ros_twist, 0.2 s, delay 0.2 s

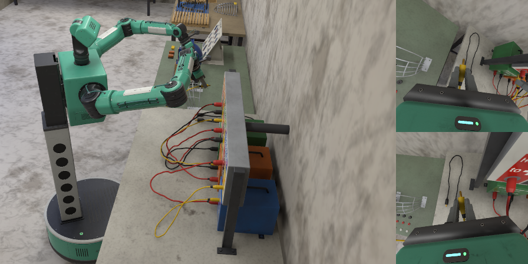R 672 -147 295, 51 -3 -86, -8 -100 -1, 14. L 738 139 300, 43 -43 -79, -20 -90 38, 15. Base. Camera -99 -1843 1287, 33 75 -58, 93 -36 7

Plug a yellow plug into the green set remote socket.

right_twist: {linear: {x: 0.002, y: -0.007, z: 0.030}, angular: {x: 0.00, y: -0.01, z: 0.02}}
right_gripper: {position: 0.000}
left_twist: {linear: {x: -0.022, y: 0.056, z: -0.013}, angular: {x: -0.12, y: 0.04, z: 0.06}}
left_gripper: {position: 0.000}
cmd_vel: {linear: {x: 0.000, y: 0.000}, angular: {z: 0.00}}
